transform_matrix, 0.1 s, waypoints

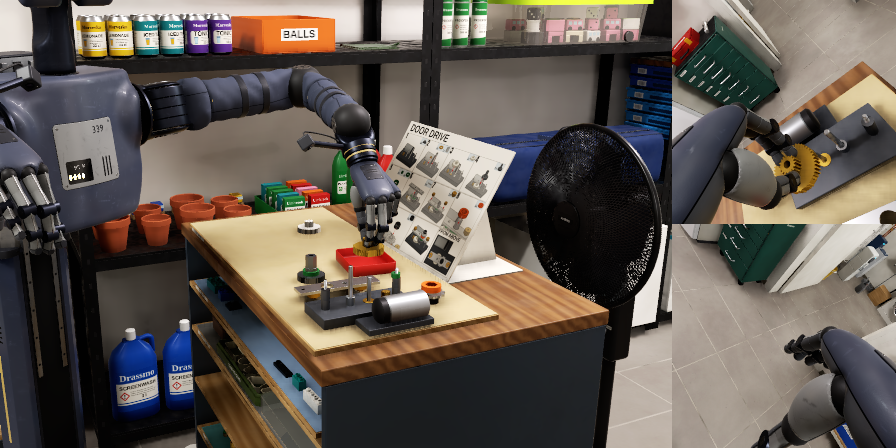R 455 -354 305, 0 0 -100, 100 0 0, 96, tips 15 -12 123, 21 106 124, 4 106 125, -13 107 122, -28 104 102. L 538 282 147, 1 1 -100, -86 51 0, 12, tips 15 -34 124, 24 -61 125, 7 -61 125, -10 -43 56, -22 -42 51. Base. Camera 1283 -882 590, -55 78 -29, 82 58 0
right matrix: 0.000 1.000 -0.001 0.455 1.000 0.000 0.001 -0.354 0.001 -0.001 -1.000 0.305; gripper: 0.096; thumb: 0.015 -0.012 0.123; index: 0.021 0.106 0.124; middle: 0.004 0.106 0.125; ring: -0.013 0.107 0.122; little: -0.028 0.104 0.102
left matrix: -0.505 -0.863 0.007 0.538 -0.863 0.505 0.007 0.282 -0.009 -0.002 -1.000 0.147; gripper: 0.012; thumb: 0.015 -0.034 0.124; index: 0.024 -0.061 0.125; middle: 0.007 -0.061 0.125; ring: -0.010 -0.043 0.056; little: -0.022 -0.042 0.051
base: 0.000 0.000 0.000

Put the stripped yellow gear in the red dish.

right matrix: 0.000 1.000 0.000 0.454 1.000 0.000 0.000 -0.353 0.000 0.000 -1.000 0.307
left matrix: -0.504 -0.863 0.000 0.486 -0.863 0.504 0.005 0.352 -0.004 0.003 -1.000 0.122; gripper: 0.000; thumb: 0.015 -0.041 0.122; index: 0.023 -0.057 0.124; middle: 0.006 -0.057 0.124; ring: -0.011 -0.043 0.056; little: -0.021 -0.040 0.053
base: 0.000 0.000 -0.001
